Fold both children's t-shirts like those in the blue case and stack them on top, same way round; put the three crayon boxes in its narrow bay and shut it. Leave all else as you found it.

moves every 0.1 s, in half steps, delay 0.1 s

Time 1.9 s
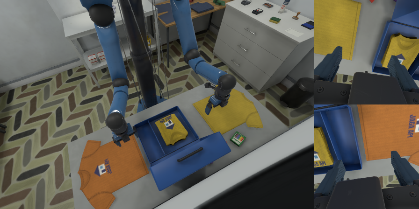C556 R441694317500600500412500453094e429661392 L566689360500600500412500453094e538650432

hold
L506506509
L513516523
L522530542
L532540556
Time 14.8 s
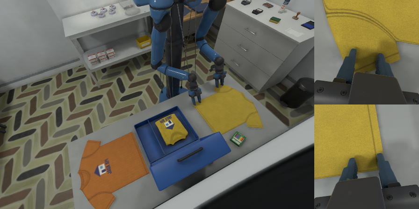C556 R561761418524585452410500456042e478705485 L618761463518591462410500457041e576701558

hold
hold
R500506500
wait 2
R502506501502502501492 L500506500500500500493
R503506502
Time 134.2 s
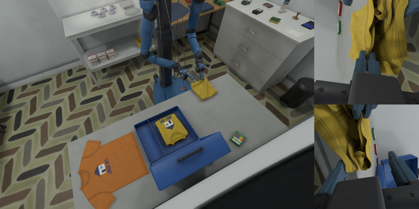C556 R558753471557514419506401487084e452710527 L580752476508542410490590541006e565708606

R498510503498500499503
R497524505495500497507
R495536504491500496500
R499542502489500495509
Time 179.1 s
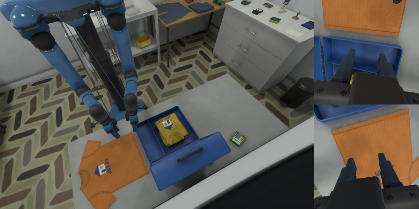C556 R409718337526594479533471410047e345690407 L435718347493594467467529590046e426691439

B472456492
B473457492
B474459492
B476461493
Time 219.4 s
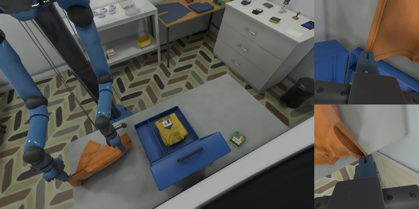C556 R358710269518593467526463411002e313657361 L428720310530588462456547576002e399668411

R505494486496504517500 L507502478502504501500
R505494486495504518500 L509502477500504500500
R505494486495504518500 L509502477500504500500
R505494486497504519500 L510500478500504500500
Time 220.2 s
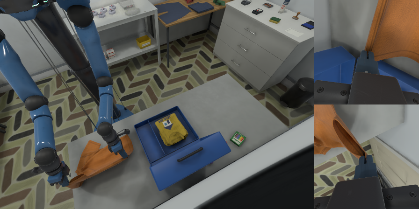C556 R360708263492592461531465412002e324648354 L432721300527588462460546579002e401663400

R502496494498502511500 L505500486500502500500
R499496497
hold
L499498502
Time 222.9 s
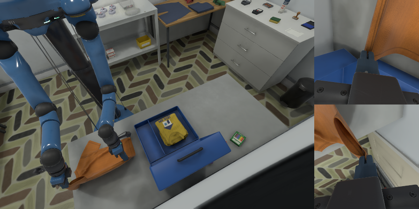C556 R361708262486590459533466412002e326663353 L433721298527588462461546580002e402680398

Re504534493 Le502536494
Re504532493 Le502534494
Re504526493 Le502530494
Re503522495 Le502526494
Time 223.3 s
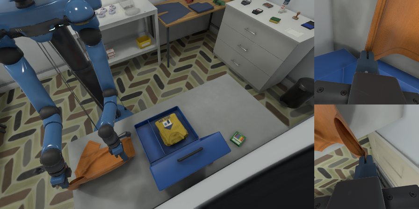C556 R361708262486590459533466412002e327671352 L433721298527588462461546580002e402688397

Re503518495 Le501520496
hold
R499502502e501508498 L500500500e501510498
R499502502
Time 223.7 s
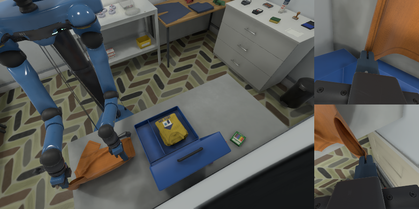C556 R361708262486590459533466412002e327675351 L433721298527588462461546580002e403692396

hold
hold
hold
hold
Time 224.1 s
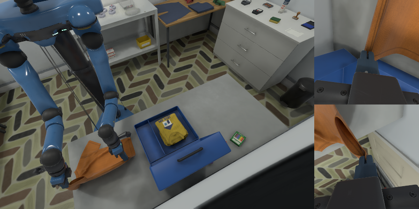C556 R361708262486590459533466412002e328676351 L433721298527588462461546580002e403693395

hold
R503506499499500497500 L502508497498502499500
R506512499498500496500 L504518493494504498500
R507518500496498492500 L510526490491506499500
R510522500495498489500 L513532485489506498500
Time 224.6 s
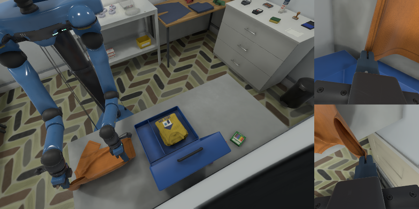C556 R362710262488590458532464412002e327676351 L434724297526587459463549579002e403693396

R511524498496498488500 L514536483489508498500
R513526499496498488500 L513536485488508497500
R511526498495498487500 L512536482488508497500
R511524498495498487500 L511536483489508498500
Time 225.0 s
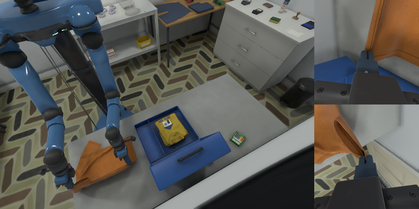C556 R364716261498589455529457414002e324680354 L437733292525582449469557576002e404695399

R508526503495498489500 L512534486489506498500
R506530509493498488500 L510532490489506498500
R502534516491498489500 L506530495489506498500
R499536523491498489500 L504528498491506499500
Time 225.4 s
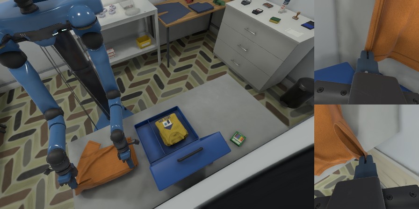C556 R366723263506587451527451417002e321686359 L439741290524578442474563573002e404696401

R495538528490496490500 L503526499491506499500
R493538532490496490500 L502524501491506499500
R493540532490496490500 L502524504493506500500
R495540533490498490500 L502524504493506500500
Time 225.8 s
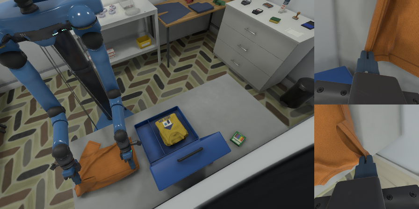C556 R364732269514582445525443422002e315694370 L440746290522574436477567570002e405697404

R494542534491498492500 L502524504494504498500
R492544536490498493500 L499522504496502499500
R490546539491500496500 L497522508
R488548543491500496500 L498522511498500499500
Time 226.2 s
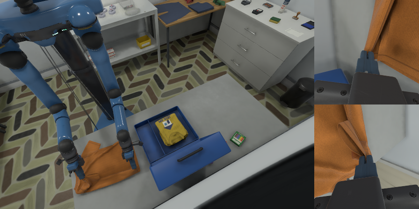C556 R363740276518578440523437426002e310698378 L440751290521572434479570569002e405697405

R488550543491500496500 L497522512498500499500
R488548543491500499500 L497520512
R490548544491500499500 L498520511498500499500
R490548544492500497500 L499520509
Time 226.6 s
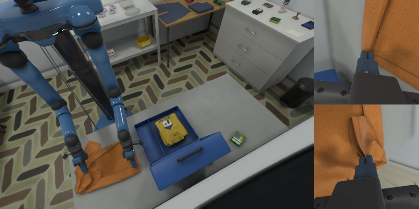C556 R360752287520572434521431431002e303703391 L439756293521571433479571568002e404699408

R491540535492500497500 L497516508
R493526524 L498512506
R497514512
hold
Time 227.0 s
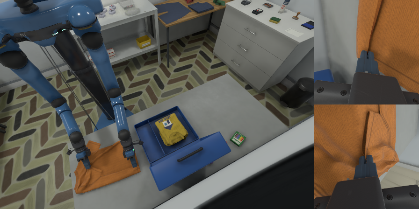C556 R358759293521570432520428433002e299704396 L439759294521571433479571568002e404699408

R500500500 L500500500
hold
hold
R496496509 L496496509
R495494518 L494494515
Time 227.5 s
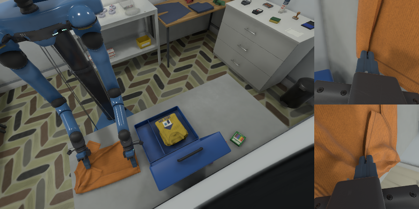C556 R358759293521570432520429433002e299704396 L439759294521571433479571568002e404699408

R495496521 L495496518
R494502520498500499511 L495500518499500502511
R497502512 L497504512
R499502504 L501502503498500499500
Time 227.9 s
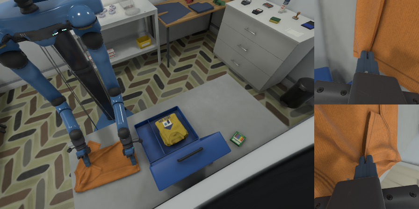C556 R357759297521570431520428433002e297705400 L438759298521571433479571568002e402701412

R500502500
hold
hold
R499500502 L498500503
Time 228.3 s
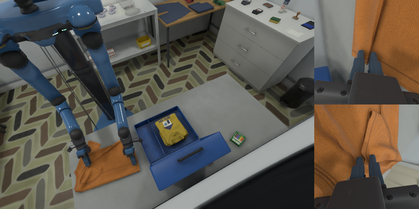C556 R357759297521569431520428434013e297705400 L438759298521570432479571567013e402701413

R496500509 L496500509
R495498518 L495500518
R492496526 L492496526
R491494530500500500505 L491494530500500500505
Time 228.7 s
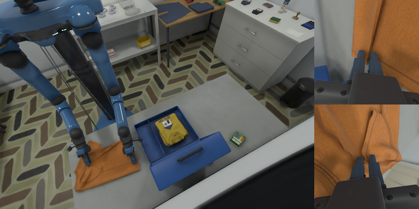C556 R356759299521570431520428433013e295705402 L437759300521570432479571567013e402701415

R490488532 L490486532
R490480532502500501506 L490480532502500501507
R492478526506500502500 L492478526506500502500
R495478521511500502503 L497478519511500502507
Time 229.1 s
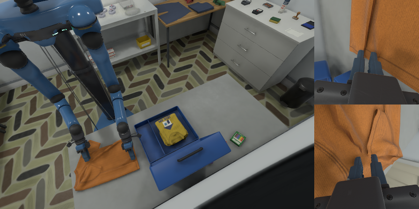C556 R354756306521570432520428433019e291705407 L435757307521571432479571568015e399703423

R494474523517500507500 L494474523517500504500
R491468530523500509503 L491470530522500507503
R491466535524500507500 L490468537523500509500
R491470538524500507503 L490470537526500508503
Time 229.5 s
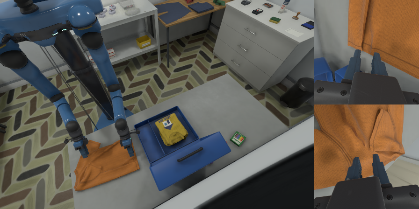C556 R353750312518579441523438425025e291705408 L433751313518579441477561575025e399704424

R491478538526500508500 L489476538526500508500
R491484538526500508500 L487482540526500508500
R490492539526500508500 L487488540524500507500
R492498540524500507500 L487494540524500507503
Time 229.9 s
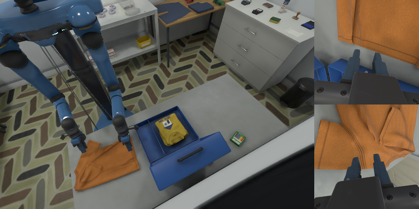C556 R350745320513589457526455415028e292705406 L431746322513590457474545586028e399703423

R492502540524500507500 L486500541526500508500
R492502540526500508503 L485500543525500510500
R492506540526500508500 L484504545523500509500
R492510543526500508500 L485506548524500507500
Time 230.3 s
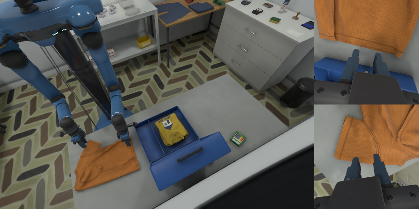C556 R349745329508596474529473408028e294705404 L427745331507596475472526592031e400703421

R494512544524500507500 L484508549526500508500
R492514543524500507500 L484510549524500507500
R494516537520500506500 L485512540520500506500
R495514525514500505500 L490510529514500505500
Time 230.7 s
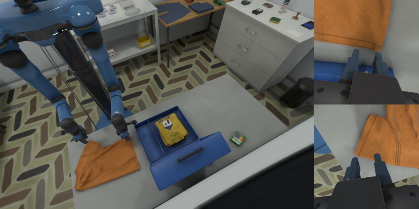C556 R347748340501600495530495405031e295705403 L423747343501600494470506595031e400703421

R498508513509500501500 L494504515
L498500506503500499500
hold
L499500497
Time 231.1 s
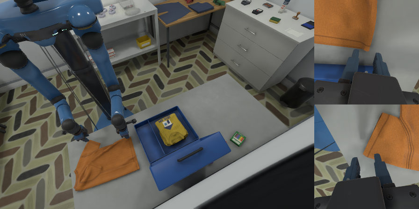C556 R346750342500600500530500405031e295705403 L422748346500600499470501595031e400703422

hold
R497506501 L498508499
R496516499500500500503 L497520501500500500503
R496526499 L493530503
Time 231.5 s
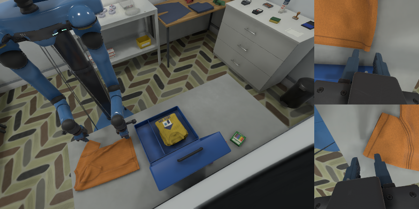C556 R346750342500600500530500405031e295705403 L422749345500600499470501596031e400703421

R496534499 L492538502
R493536500500498500500 L492542502500498500500
R493534500 L492540502
R496528499 L494532501
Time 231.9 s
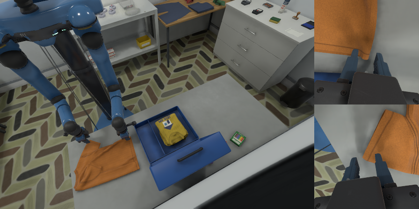C556 R345758342500600500531500405034e294705404 L420758346500600500470500595034e399704423

R496520499 L497522501
R498510499 L497512501
hold
L500500500502500501500
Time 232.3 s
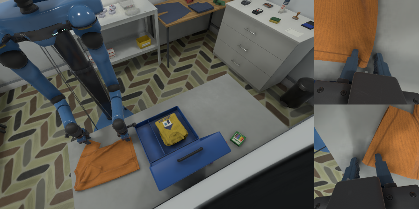C556 R344762342500600500531500405034e294705404 L420762346500600500470500595034e399704423

hold
hold
hold
R500502500 L500500500
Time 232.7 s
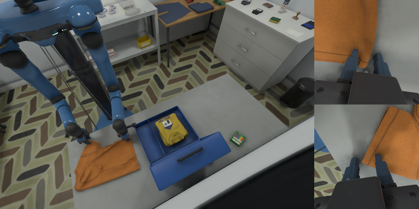C556 R344762342500600500531500405034e294705404 L420762346499600500470499595034e399704423

R500504500 L500504500
R500506500 L500506500
R500506500 L500506500
R500506500
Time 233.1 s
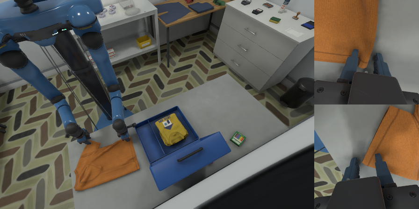C556 R344763342500600500531500405034e294705404 L420763346500600500469500595034e399703423

hold
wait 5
R500506500502498501494 L500506500500500500494
hold
R501506498500500500487 L501506498502500501487
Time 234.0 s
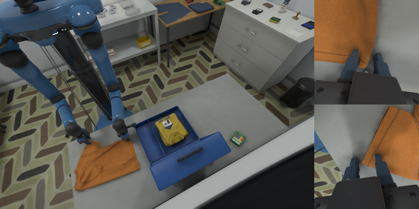C556 R344763342500600499531499405034e294705404 L420763346500600499469501595034e399704423

R501504496 L502506497
R501504496502500501481 L501506498502500501492
R501506496 L502506497
R502506497502500501492 L502508497502500501493
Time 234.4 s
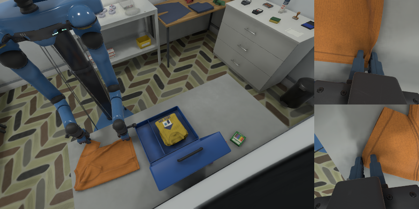C556 R344763341500600499531499405015e294705404 L420763345500600499469501595013e399703422

R501506496502500501493 L501508496502500501494
R501506496502500501495 L499506497503500499495
hold
L501508498
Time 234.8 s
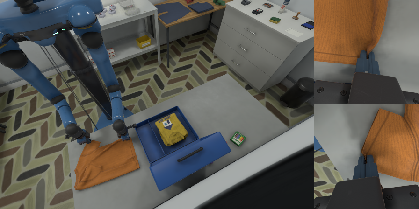C556 R345763340500600499531500405005e295705403 L420763344500600500469500595004e399703421

L501506498
R500508500
hold
hold
R502498489500500500500 L501502496
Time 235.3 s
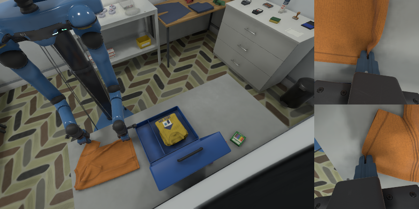C556 R345763340500600499531499405002e295705403 L420763344500600500469500595003e399703421

R505486479498500499500 L503498492
R510470468496500499500 L505490486
R514456459496500499500 L507484483502498501500
R513452456496500499500 L505480482
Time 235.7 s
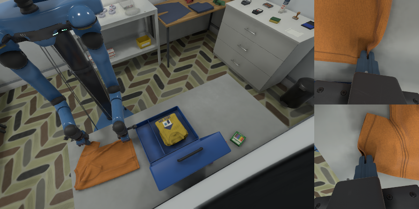C556 R346758335501600497531497405002e297705400 L421761342500600501469499595003e400703419

R513452456494500498500 L504480483
R513452456494500498500 L505480482
R513452456496500499500 L507480483502500501500
R513452456494500498500 L507480483
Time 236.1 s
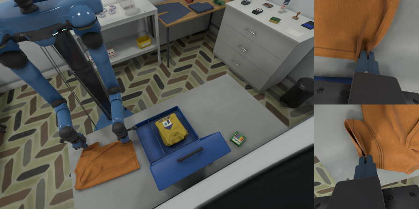C556 R350746323502600493531493405002e303703391 L422756337499600502469498595003e401701413

R515452457 L505480482
R515452457495498497500 L505482482
R513454456494498498500 L505482482
R513460456494500498500 L506484485503500499500
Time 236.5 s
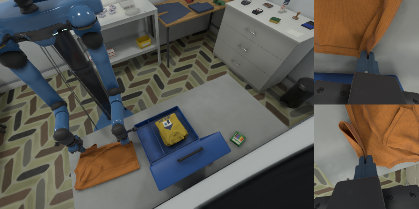C556 R353737315504599490531489406002e307701385 L423753334499600502469498595003e402700410

R513470456 L507486483
R512492457 L505496482504500501500
R515514457 L504504483508500503500
R515530457502500501500 L504508483509500504500
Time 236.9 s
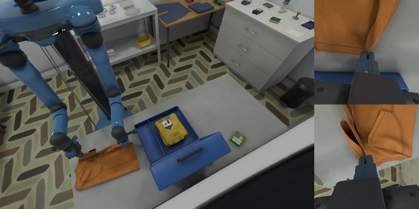C556 R356734304504599488531488406002e312697376 L425751330498600506469494595003e404697403

R513536456 L507512483509498504500
R512538457503500499500 L507514483509500504500
R514538459503500499500 L506512485508500503500
R515538457502500501500 L504512483509500501500
